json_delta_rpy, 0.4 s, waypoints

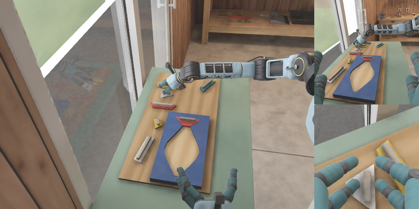R 534 -600 54, 53 -49 -69, -69 -73 0, 21, tips 19 -18 131, 19 19 131, -19 20 131, -19 -18 131. L 489 83 276, -8 -99 -7, -99 9 -8, 112, tips 19 66 131, 19 -66 131, -19 -66 131, -19 66 131. Base. Camera 612 470 866, -3 -76 -65, -100 8 -5

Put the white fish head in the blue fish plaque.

{"right": {"position": {"x": 2.0, "y": -0.2, "z": -8.0}, "rotation": {"roll": 0.2, "pitch": 0.1, "yaw": 0.1}, "grip": 0.06, "thumb": {"thumb_x": 0.0, "thumb_y": 8.3, "thumb_z": 0.0}, "index": {"index_x": 0.0, "index_y": -8.0, "index_z": 0.0}, "middle": {"middle_x": 0.0, "middle_y": -6.4, "middle_z": 0.0}, "ring": {"ring_x": 0.0, "ring_y": 9.7, "ring_z": 0.0}}, "left": {"position": {"x": -0.2, "y": 0.2, "z": 0.1}, "rotation": {"roll": -0.1, "pitch": -0.1, "yaw": 0.0}}, "base": {"forward": 0.1, "left": 0.0, "turn_left": 0.0}}
